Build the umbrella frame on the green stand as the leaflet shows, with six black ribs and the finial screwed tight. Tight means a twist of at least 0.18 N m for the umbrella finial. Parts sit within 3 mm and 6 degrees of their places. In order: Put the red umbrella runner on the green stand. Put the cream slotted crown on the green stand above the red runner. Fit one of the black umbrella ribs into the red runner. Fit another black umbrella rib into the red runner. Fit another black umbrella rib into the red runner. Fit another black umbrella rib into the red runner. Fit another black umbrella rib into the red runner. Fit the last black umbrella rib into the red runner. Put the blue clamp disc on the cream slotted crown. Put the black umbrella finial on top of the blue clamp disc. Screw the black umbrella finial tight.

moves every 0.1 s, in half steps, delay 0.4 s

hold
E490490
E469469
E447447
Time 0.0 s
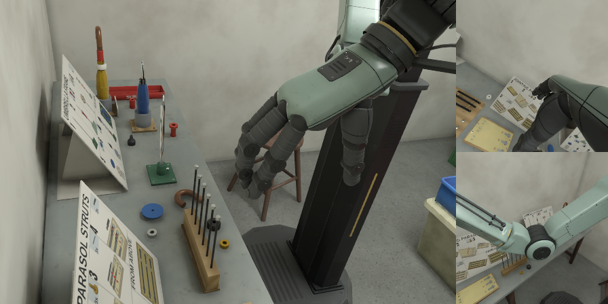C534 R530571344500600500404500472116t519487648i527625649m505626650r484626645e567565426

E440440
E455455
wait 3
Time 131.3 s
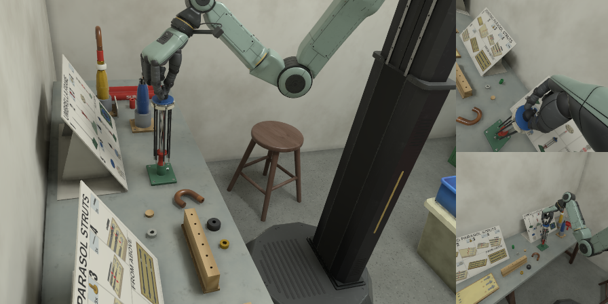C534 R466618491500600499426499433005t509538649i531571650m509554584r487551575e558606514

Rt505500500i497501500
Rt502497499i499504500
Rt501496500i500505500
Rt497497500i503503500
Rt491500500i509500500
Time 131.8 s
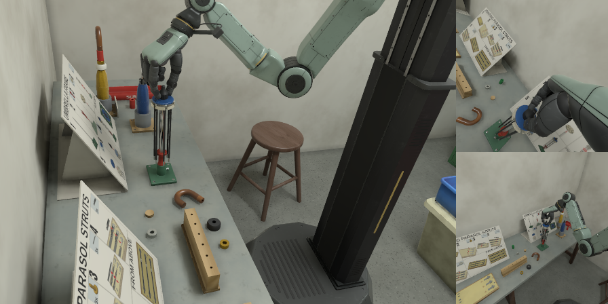C534 R466618491500600498426499433011t518534649i521574650m509554584r487551575e558606514

Rt486505500i514495500
Rt485509500i514492500
Rt492510500i508491500
Rt501511499i499490498
Rt509512499i494488497
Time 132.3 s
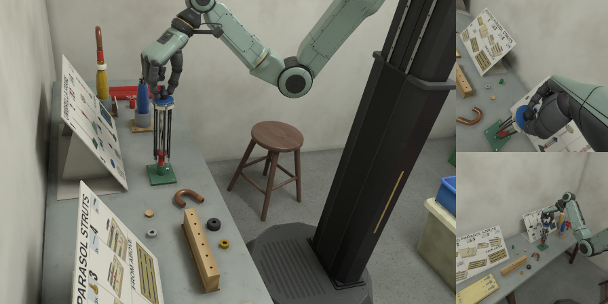C534 R466618491500600499426499433014t510532649i530577650m509554584r487551575e558606514

Rt510512498i493488496
Rt511507500i494492498
Rt511507499i494492497
Rt512507499
Rt513508498i494492496
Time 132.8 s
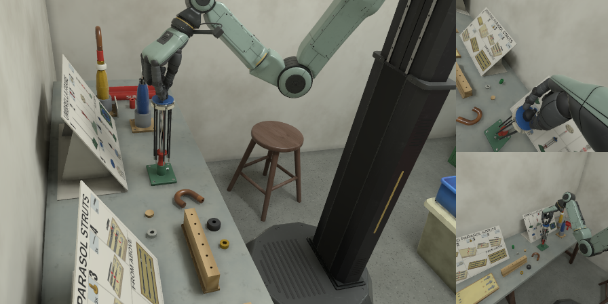C534 R466618491500600499426499433000t504543649i536567650m509554584r487551575e558606514

Rt514509498i494492496
Rt514510497i493491496
Rt513511497i494490496
Rt512512496i495489496
Rt510514496
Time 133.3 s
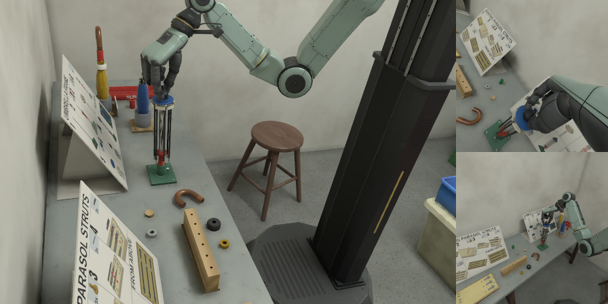C534 R466618491500600498426499433006t509538649i530572651m509554584r487551575e558606514

Rt503499499i498502499
Rt500496500i500505500
Rt498496500i502504500
Rt493499500i507501500
Rt487503500i513497500
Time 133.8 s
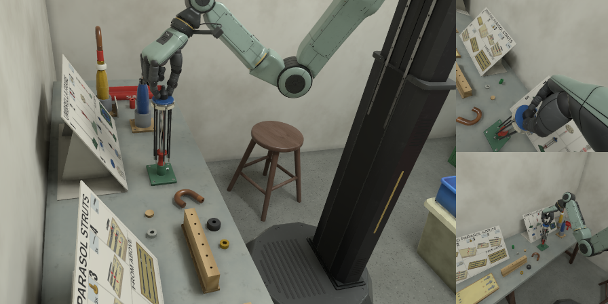C534 R466618491500600498426499433011t520535649i521575650m509554584r487551575e558606514

Rt484508500i514493500
Rt488509500i510491500
Rt497510499i502491499
Rt507512499i496489498
Rt511512498i493488496
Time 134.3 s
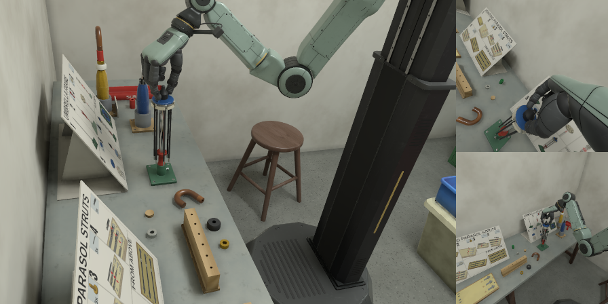C534 R466618491500600499426499433012t507534649i534576650m509554584r487551575e558606514

Rt512507500i495491498
Ri495492497
Rt512507499i495492497
Rt512507498i494492496
Rt513508498i493492496
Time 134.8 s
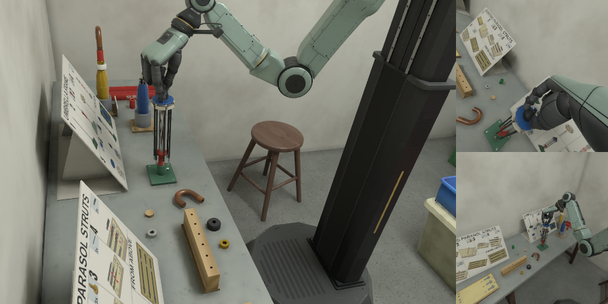C534 R466618491500600499426499433000t504542649i535568650m509554584r487551575e558606514

Rt513509497i493491496
Rt513511497i494491496
Rt512512496i495490496
hold
Rt504499500i497501500
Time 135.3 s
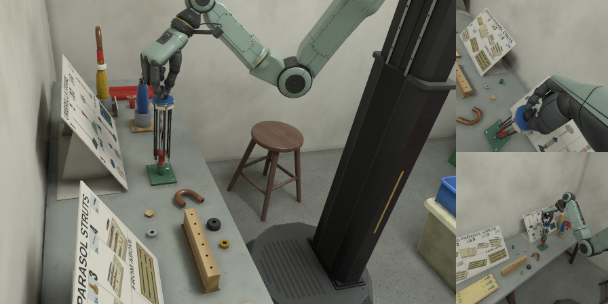C534 R466618491500600498426499433007t511537649i528572650m509554584r487551575e558606514

Rt502496500i499504500
Rt501496500i500505500
Rt496498500i504503500
Rt489501500i510499500
Rt485506500i515494500
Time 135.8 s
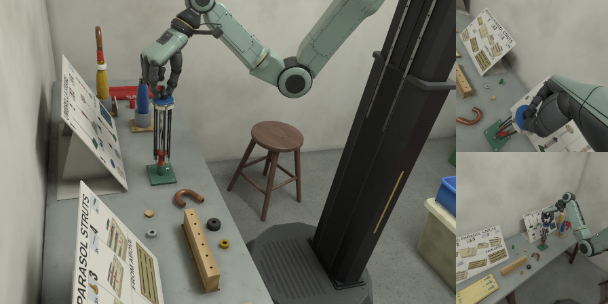C534 R466618491500600498426499433013t518533649i521576650m509554584r487551575e558606514

Rt486509500i513492500
Rt494509499i506491499
Rt503511499i498490498
Rt510512499i494488497
Rt512508500i494491498
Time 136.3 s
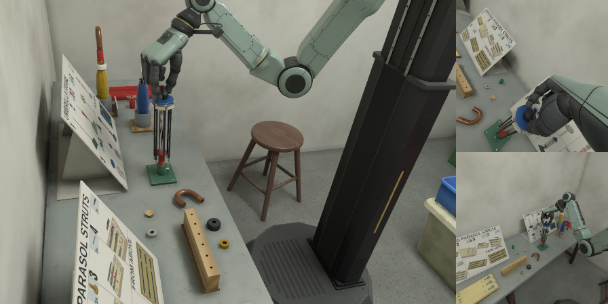C534 R466618491500600499426499433009t504536650i536574650m509554584r487551575e558606514

hold
Rt512507499i495492497
Rt512507498i494492496
Rt513508498i493492496
Rt513509497i493492495
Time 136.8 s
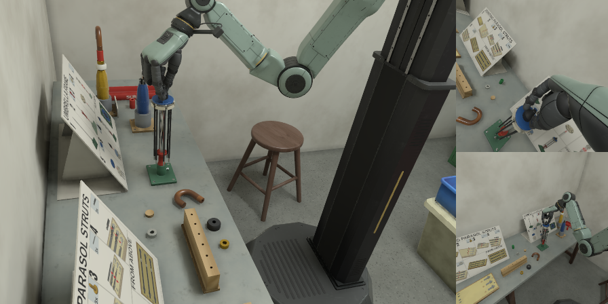C534 R466618491500600499426499433000t505542649i535568651m509554584r487551575e558606514

Rt513510497i494491496
Rt513511496i495490496
Ri496489497
Rt506500500i496501500
Rt504498500i498503500
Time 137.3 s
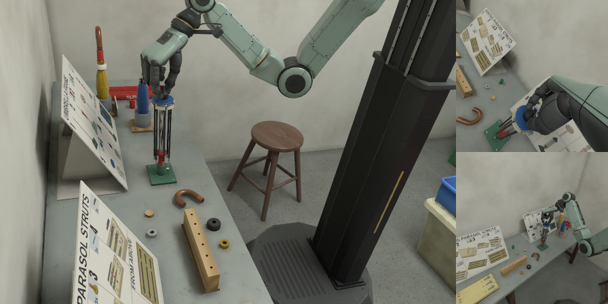C534 R466618491500600499426499433008t512537649i527573650m509554584r487551575e558606514

Rt502496500i499504500
Rt499497500i502503500
Rt492500500i508500500
Rt486505500i514496500
Rt484509500i514492500
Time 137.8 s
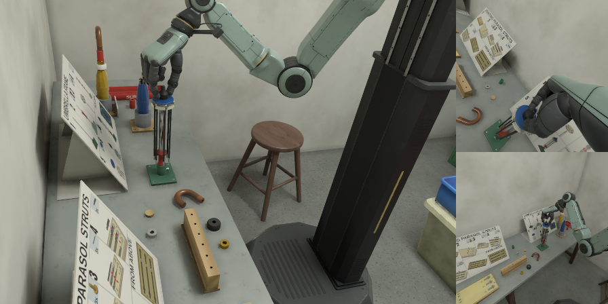C534 R466618491500600499426499433014t519533649i521577650m509554584r487551575e558606514

Rt490509499i509492499
Rt499510499i501491498
Rt508511499i495489497
Rt511512499i493488497
Rt511507500i494491498
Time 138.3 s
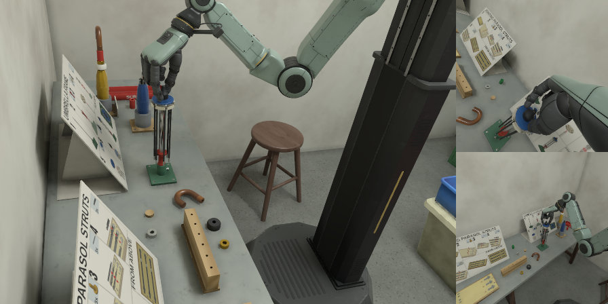C534 R466618491500600499426499433006t502538649i537572650m509554584r487551575e558606514

Rt511507499i495492497
Rt512507499i495492496
Rt513508498i494492496
Rt514508498i494492496
Rt514509497i493491496
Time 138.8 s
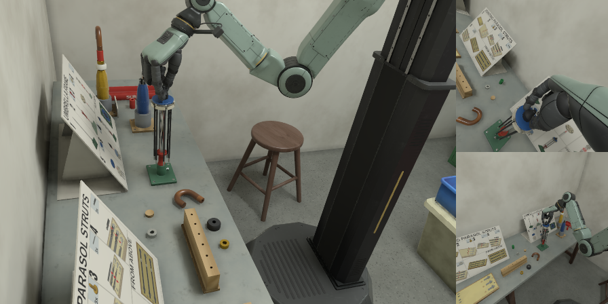C534 R466618491500600499426499433001t505541649i534569651m509554584r487551575e558606514

Rt514511497i494490496
Ri495489496
Rt509513496i497488496
Rt502499500i497501500
Rt501496500i499504500
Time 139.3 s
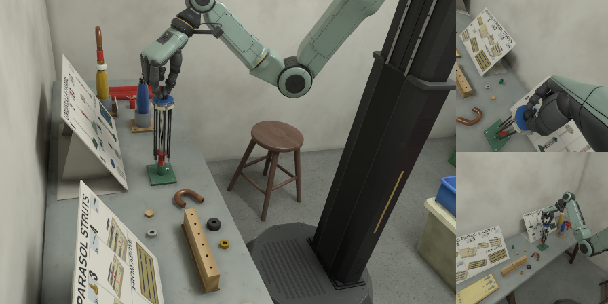C534 R466618491500600499426499433009t515536649i525574650m509554584r487551575e558606514

Rt500496500i501504500
Rt495498500i506502500
Rt488502500i511498500
Rt484507500i514494500
Rt487509500i512492500
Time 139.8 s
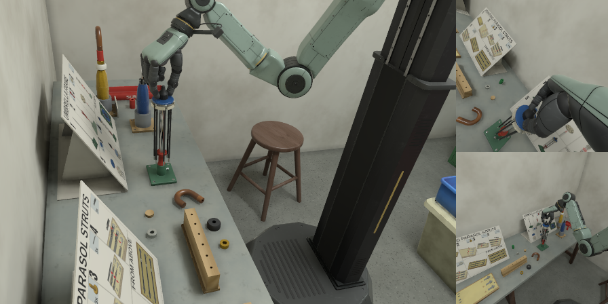C534 R466618491500600499426499433015t519532649i521578650m509554584r487551575e558606514

Rt496510499i505491499
Rt505511499i497489498
Rt510513498i493487496
Rt512508500i494491498
Ri495492497
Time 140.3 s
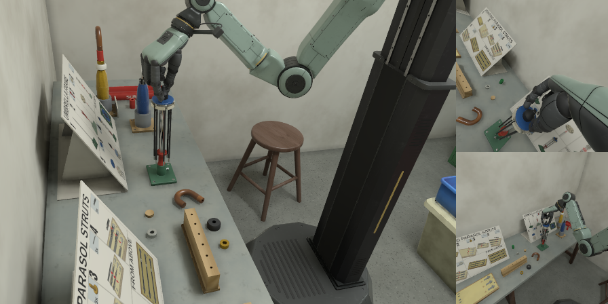C534 R466618491500600499426499433004t501539649i538570650m509554584r487551575e558606514

Rt512507499i495492497
Rt512508498i494492496
Rt513508498i493492496
Rt513509497i493491496
Rt513510497i494491496
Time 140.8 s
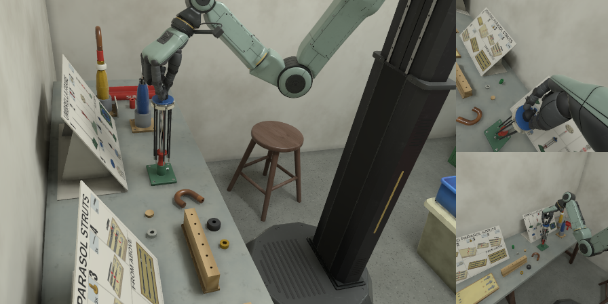C534 R466618491500600499426499433002t506541650i534569650m509554584r487551575e558606514

Rt512512496i495490496
Rt511513496
Rt505500500i497501500
Rt502497500i498504500
Rt501496500i499505500
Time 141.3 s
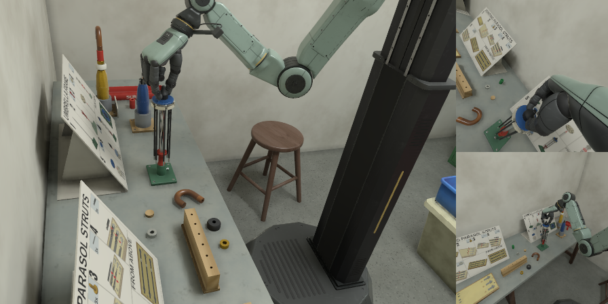C534 R466618491500600498426499433009t515536649i524573650m509554584r487551575e558606514

Rt498497499i503503499
Rt491500500i509500500
Rt485505500i514495500
Rt485509500i514492500
Rt492510500i508491500
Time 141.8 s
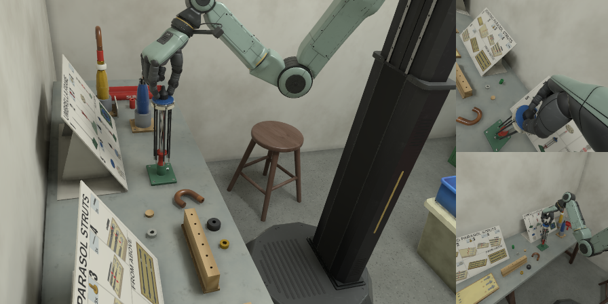C534 R466618491500600499426499433016t518531649i522578650m509554584r487551575e558606514

Rt502511499i500490498
Rt509512499i494488497
Rt511512498i493488496
Rt511507500i494492498
Rt511506499
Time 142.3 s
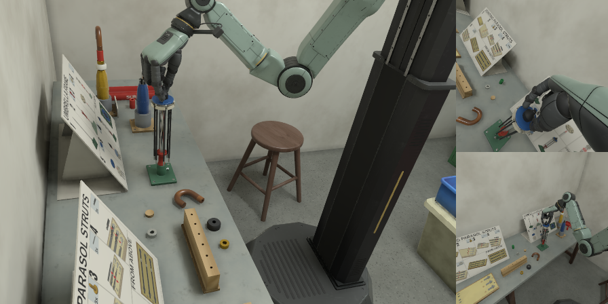C534 R466618491500600499426499433001t502541649i538568650m509554584r487551575e558606514

Rt512507499i494492497
Rt513508498i494492496
Rt513509498i493492496
Rt514510497i493491496
Rt513511497i494490496
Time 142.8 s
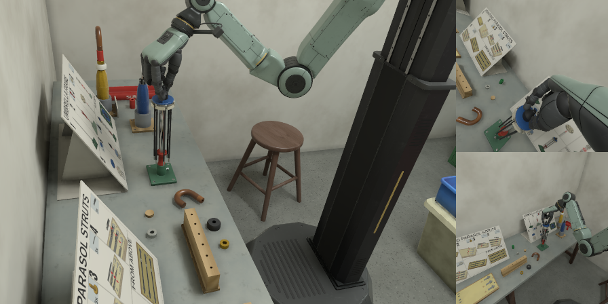C534 R466618491500600499426499433002t506540649i533569651m509554584r487551575e558606514

Rt512512496i495489496
Rt510514496
Rt504499499i498502499
Rt502496500i500505500
Rt500497500i502504500
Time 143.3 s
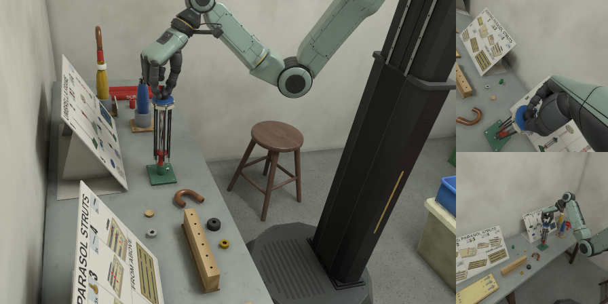C534 R466618491500600498426499433010t515535649i523574650m509554584r487551575e558606514

Rt494499500i507501500
Rt487503500i512497500
Rt484508500i514493500
Rt488509500i510491500
Rt497510499i503491499
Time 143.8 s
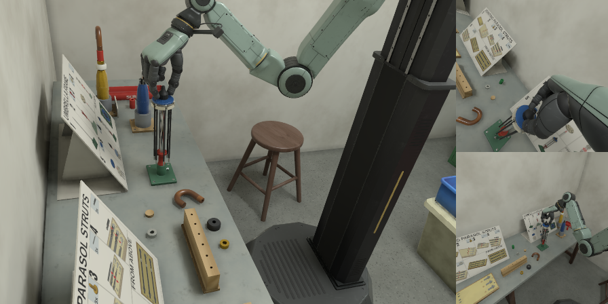C534 R466618491500600499426499433016t517531649i524579650m509554584r487551575e558606514

Rt506512499i496489498
Rt511512498i493488496
Rt512507500i494491497
hold
Rt512507499i495492496
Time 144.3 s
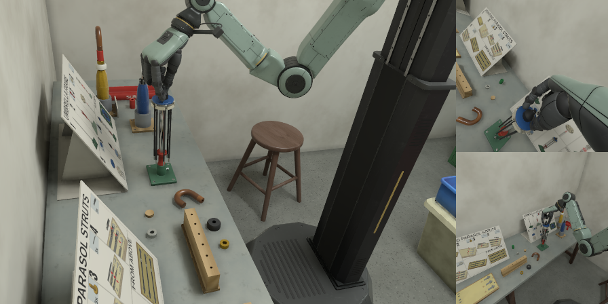C534 R466618491500600499426499433000t503542649i537568650m509554584r487551575e558606514

Rt512508498i494492496
Rt513509497i493492496
Rt513509497i493491496
Rt513511497i494490496
Ri495489496
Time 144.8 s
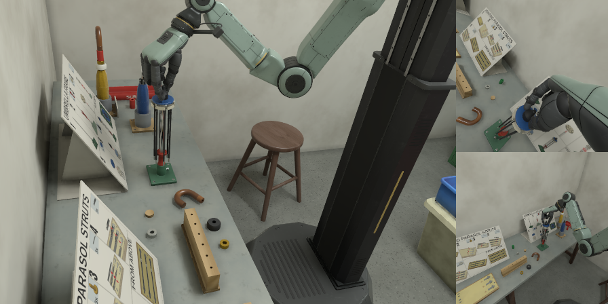C534 R466618491500600499426499433004t507539649i533570650m509554584r487551575e558606514

Rt510513496
Rt503499499i497501500
Rt502496499i499504500
Rt500496500i500505500
Rt496498500i504503500
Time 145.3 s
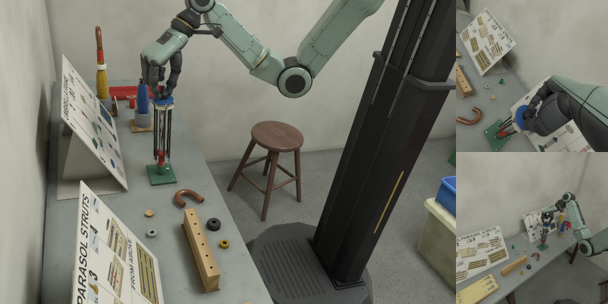C534 R466618491500600499426499433010t518535649i522574650m509554584r487551575e558606514

Rt489502500i510499500
Rt485506500i515494500
Rt486509500i513491500
Rt494509500i506491499
Rt503511499i498490498
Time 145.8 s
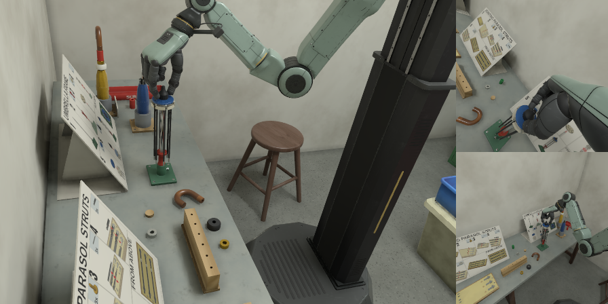C534 R466618491500600499426499433016t514531649i526579650m509554584r487551575e558606514

Rt510512499i494488497
Rt512508500i494491498
hold
Rt511507499i494492496
Rt512508498i494492496
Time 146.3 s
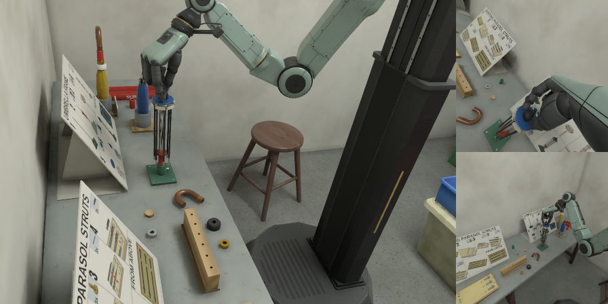C534 R466618491500600499426499433000t504542649i536567650m509554584r487551575e558606514

Rt512508498i493492496
Rt513509497i493491496
Rt513510497i494490496
Rt513512496i495490496
Ri496489496
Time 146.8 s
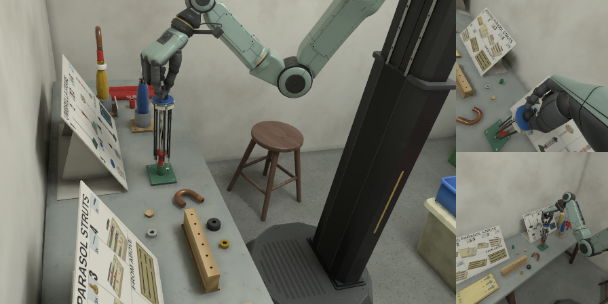C534 R466618491500600499426499433005t508538649i531571650m509554584r487551575e558606514

Rt505500500i496501500
Rt503498500i499503500
Rt501496500i500505500
Rt499497499i503503499
Rt492500500i508500500
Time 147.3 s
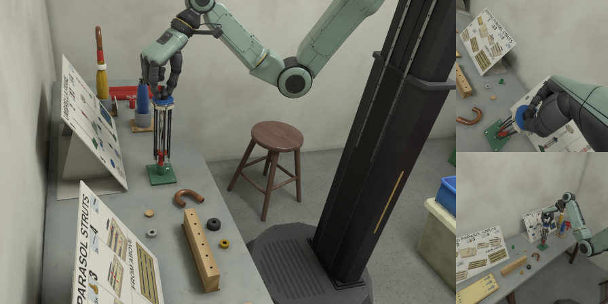C534 R466618491500600498426499433011t518535649i521575650m509554584r487551575e558606514

Rt486504500i513496500
Rt485508500i514492500
Rt490509500i509492500
Rt499510500i501491499
Rt508512499i495488497
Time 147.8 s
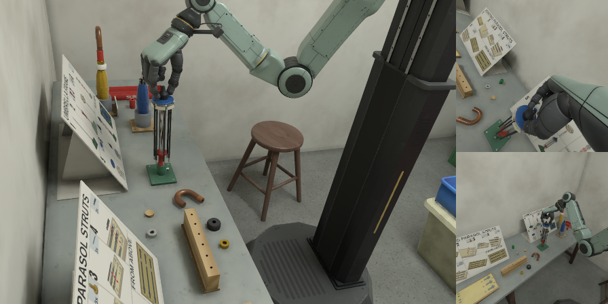C534 R466618491500600499426499433015t511532649i529577650m509554584r487551575e558606514

Rt511512498i493487496
Rt511507499i494491497
Rt511507499
Rt512507499i494492497
Rt513508498i494492496
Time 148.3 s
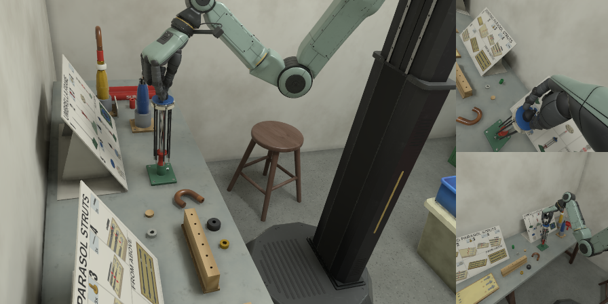C534 R466618491500600499426499433000t504542649i536567650m509554584r487551575e558606514

Rt514509498i494492496
Rt514510497i494491496
Rt513511497i494490496
Rt512512496i494489496
Rt511513496
